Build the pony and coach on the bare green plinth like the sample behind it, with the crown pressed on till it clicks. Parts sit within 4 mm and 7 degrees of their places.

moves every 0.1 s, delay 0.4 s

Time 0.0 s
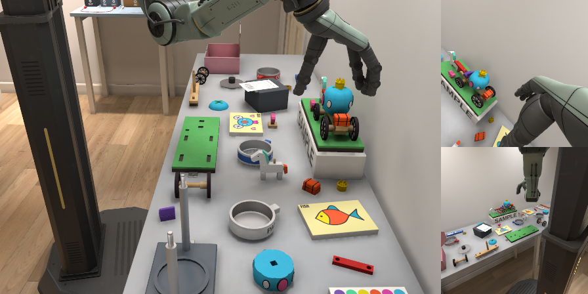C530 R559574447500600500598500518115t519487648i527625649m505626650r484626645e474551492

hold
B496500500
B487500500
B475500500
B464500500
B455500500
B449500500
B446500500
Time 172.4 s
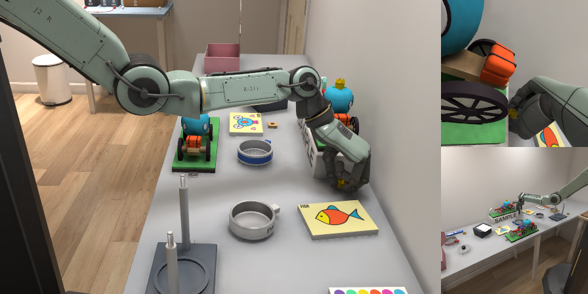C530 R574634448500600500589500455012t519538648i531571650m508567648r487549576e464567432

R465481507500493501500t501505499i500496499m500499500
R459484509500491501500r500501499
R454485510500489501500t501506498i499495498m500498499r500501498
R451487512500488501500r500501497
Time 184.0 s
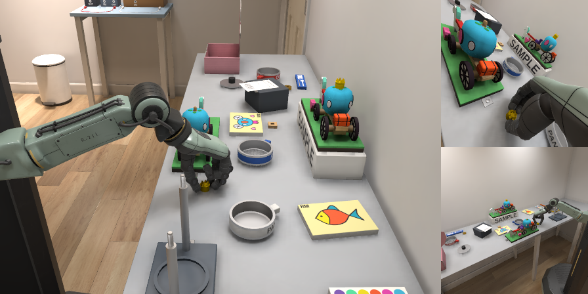C530 R493635448500600500589500545022t519535649i530575650m508577650r487548579e387594408

Rt501506498i500496499m500500499
Rt501511498i499494500m500500499r500500497
R500495500t501509498r500500496
R500486500m500498499
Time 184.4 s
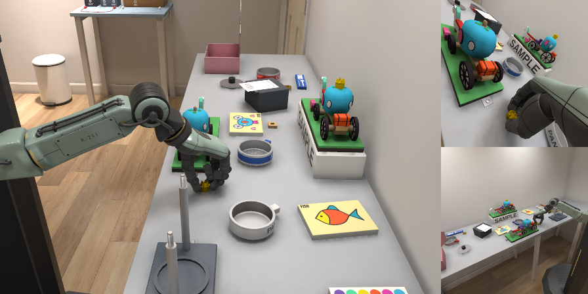C530 R493635448500600500589500545018t519535649i531573650m508571650r487548579e387594408

R500474501i499494498r500500497
R500460501r500500497
R499453504499499500500r500500497
R498451509499498500500t501508498i499494498r500501497
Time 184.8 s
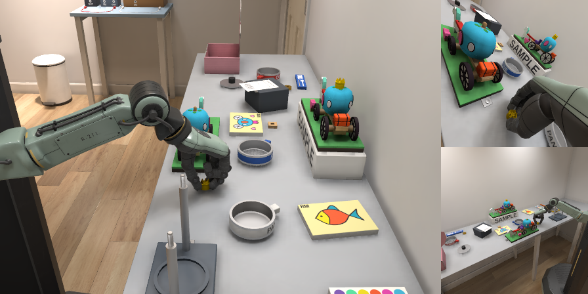C530 R493633448500600500589500545015t519538649i531572651m508572650r487549576e387594408

R497456518500498500500t501509498i499493498m500497499r500501497
R495464530500497501500r500501497
R493474541500497501500t502509498r500501497
R492482546500498501500
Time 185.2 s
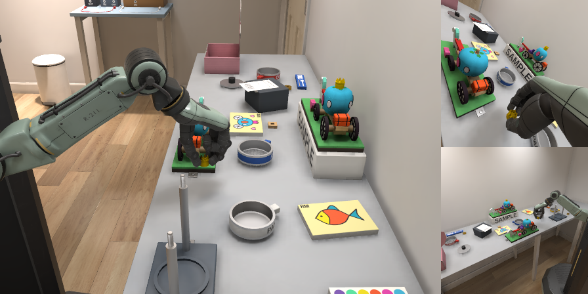C530 R493615449501600500589500546015t519538648i531572651m508571649r487549572e392594409

R491486548500498501500
R491486549501497500500r500501499
R492488547
R492492542501498500500
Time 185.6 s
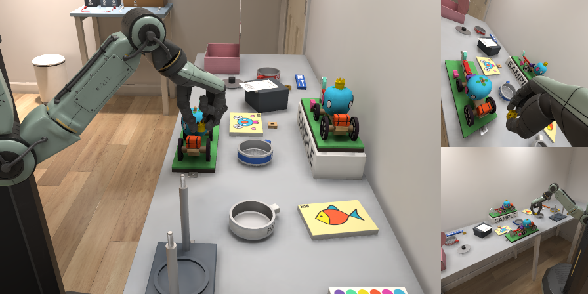C530 R490601464501600499587500549014t519538649i531571651m508571649r487550568e403594413

R494499531
R497508516
R499510506
R499506501
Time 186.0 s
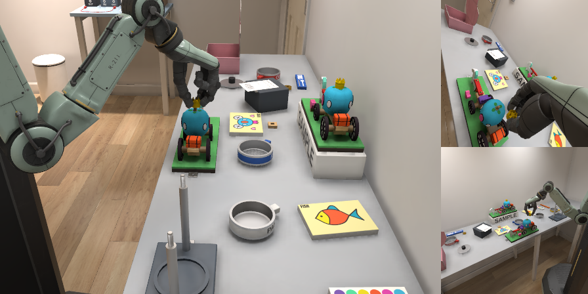C530 R487596482500600499586500551014t519538649i531571651m508571649r487551567e411593421

hold
hold
R501502499503501499500
R501504499505502498500
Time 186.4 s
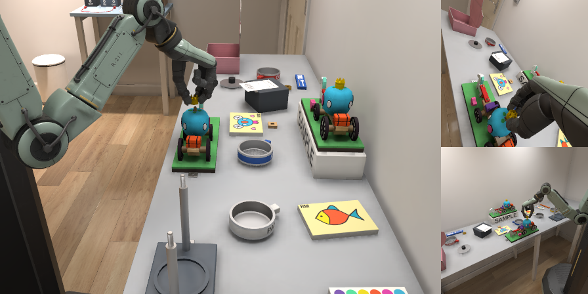C530 R485598491500600500585500552014t519538649i531571651m508571649r487551567e412593424

R500504499504501499500
R500503499t503509498i498492497m500498500
R500503499
R500503500
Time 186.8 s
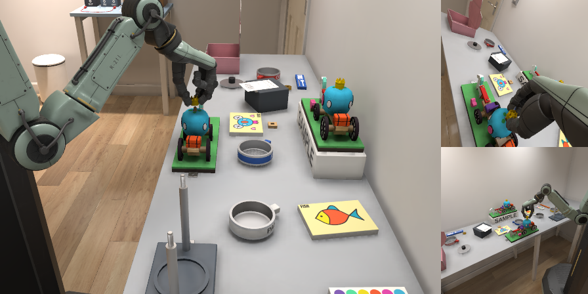C530 R485599491501600503586497551014t519538649i531571651m508571649r487551567e411593423

R500503500
R500503500
hold
hold
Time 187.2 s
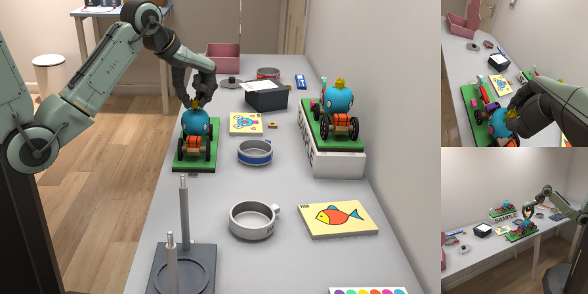C530 R485600491502600505586496551014t519538649i531571650m508571650r487551567e409593421

hold
R500501500
R500502500
R500503500
hold
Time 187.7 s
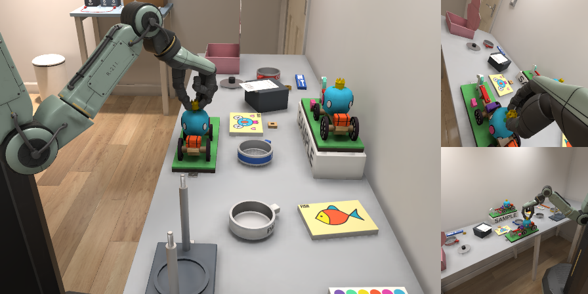C530 R485602491502600505586496551014t519538649i531571650m508571650r487551567e408594420

R500501500
hold
hold
Rt501507498i499495498m500499499
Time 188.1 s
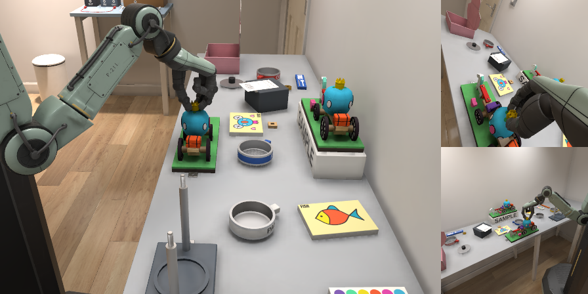C530 R485602491502600505586496551014t519538649i531571650m508571650r487551567e408594420

Rt500502500i500498500m500499500
Rt500499500i500501500m500501500
hold
Rt500499500m500501500
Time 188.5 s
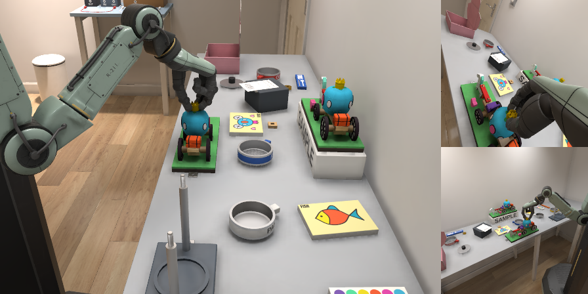C530 R486603491502600505586496551014t519538649i531571650m508571650r487551567e408594420

Ri500501500m500501500
Rt501497500i500503500m500503500
Rt501496500i500504500m500504500
Rt500497500i500504500m500505500r500499502
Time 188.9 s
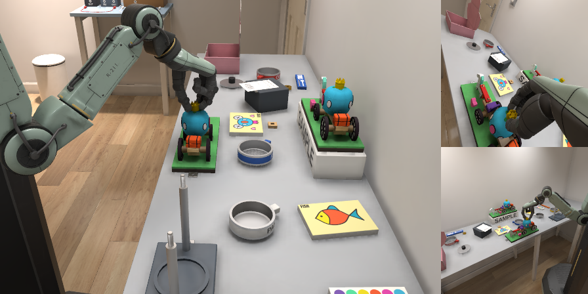C530 R486603491502600505586496551017t519536649i531573650m508572650r487551567e408594420

Rt500500499m500503500r500499506
R500499499t500502500r500498509
R500493500r500498508
R499487500499500500500r500499506
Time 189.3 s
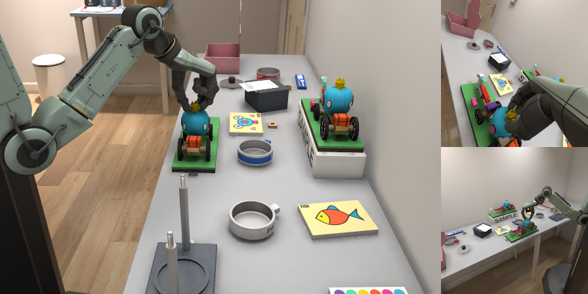C530 R485603491502600505586496551022t520534649i531576650m508575650r487551567e408594420

R499486500496500501500
R499488501495500502500
R499493501r500500501
hold
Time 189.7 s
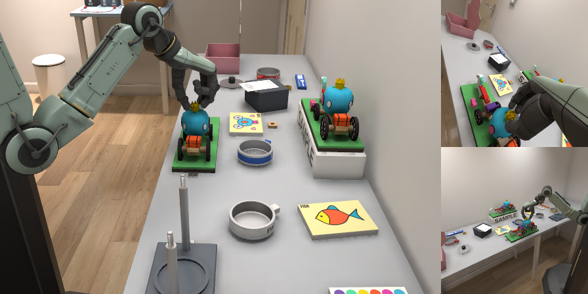C530 R485601491502600505586496551025t520534649i531578650m508578650r487549577e408594420

hold
Rt500502500i500497500m500498500
Rt500506500i500493500m500495500
Rm500495500
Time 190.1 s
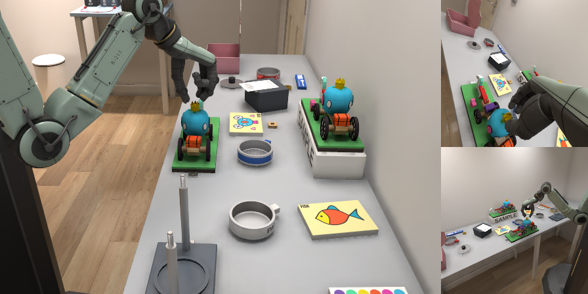C530 R485597491500600500586500551024t520535649i531578650m508578650r487549579e412592425

Rt500505500i499493500m500495500
Rt500505500i499493500m500495500
Rt500505500i500493500m500495500
Rt499505500i500493499m500494500
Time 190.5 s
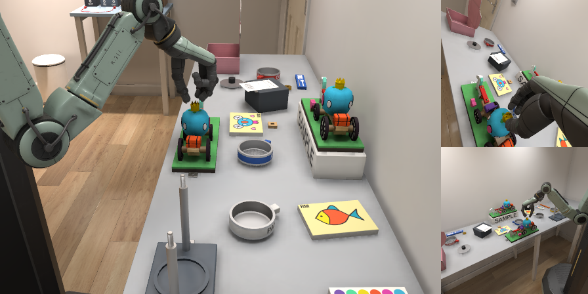C530 R485597491500600500586500551019t520537649i531575651m508576650r487549580e413592425

Rt499505500m500494500
Rt500505500m500495500
R500502500t501509497i499496499m499496498r500500499
R500504500t502520492i498491496m499491495r500500497
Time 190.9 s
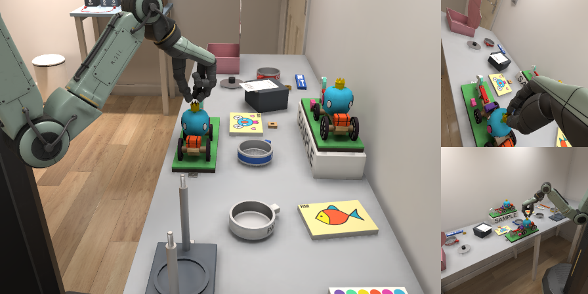C530 R485597491500600500586500551003t520544649i531565651m508568650r487549580e413592425

R500505500t502521492i498490496m499491495r500500496
R500506500t502515495i498493497m499493497r500500496
R500509500t501506498i499497499m500497499r500500497
R499512499t500500499i499500500m500501500r500500497
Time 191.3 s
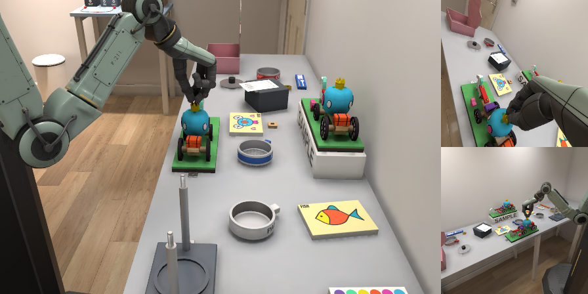C530 R485597491500600500586500551000t519549649i531562650m508563650r487549580e412593425

R499515499i500501500r500500497
R499518499r500501497
R499518498t501509498i500499500m500498500r500501499
R498517498497500502500t503522492i498493498m499493497
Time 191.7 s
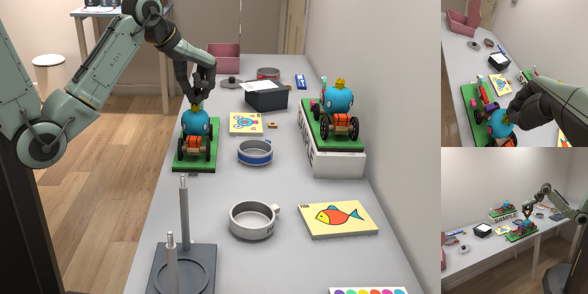C530 R485598491501600501586499551000t519551648i531560649m508561649r487549575e412593424

R498512498t505534484i497487494m499487493r500501499
R499507498t506534483i496486493m499486492r500501498
R499502498t505531485i495485494m499487493r500501497
R498498499t504526489i496486495m498490495
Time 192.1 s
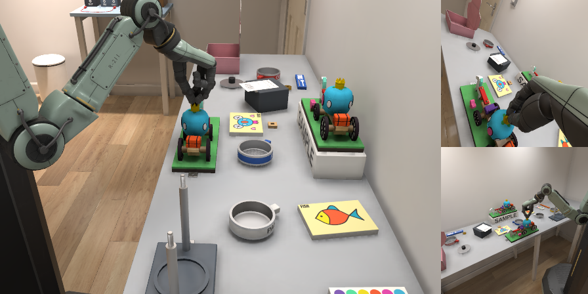C530 R485598492502600502586497551000t519549648i530559649m508561648r487550571e411593423

R499497499t506525489i502487494m501491495r500500499
hold
Rt505524489i499489494r500500501
Rt505527487i496489494m500489494
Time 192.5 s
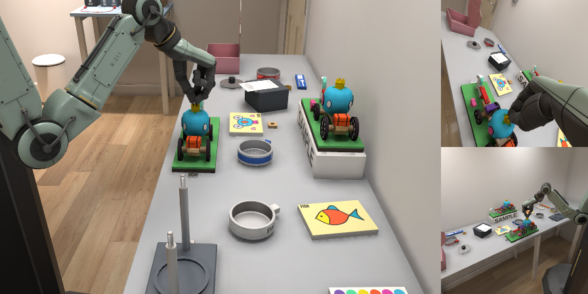C530 R485598491500600500586499551000t515552647i524561650m504559648r487551569e412593424

Ri496489495m500489494
Rt503516492i497495497m501496496r500499502
Rt501496499i500508500m501508500r500499506
Rt501481501i501516501m500515501r500497508
Rt500480502i501515502m500516503r500499508
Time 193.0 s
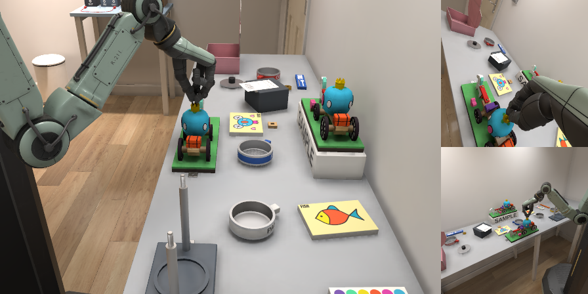C530 R485597491500600500586500551000t519553647i531560649m507560648r487551569e412593425

Rt500485502i500511501
hold
Rt500499500m500501500
R500501500
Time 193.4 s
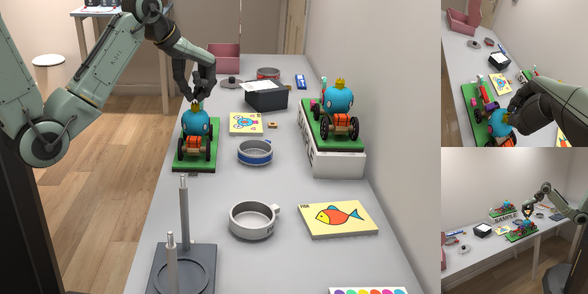C530 R485597491500600500586500551001t520548647i531568649m508568648r487549575e412592425

R501504500
R501507500
R501508500
R500509500
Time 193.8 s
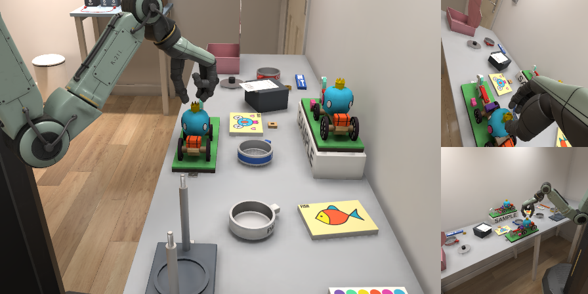C530 R485597491500600500586500551026t520534648i531578650m508579650r487549580e412592425

R500509500
R500507500
R500504500
hold
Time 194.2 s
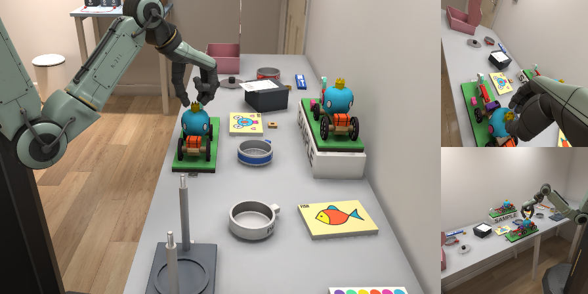C530 R485600491500600500586500551026t520534648i531579650m508579650r487549580e412593424

hold
hold
Rt500503501i500496500m500496500
Rt500504501i500494500m500494500
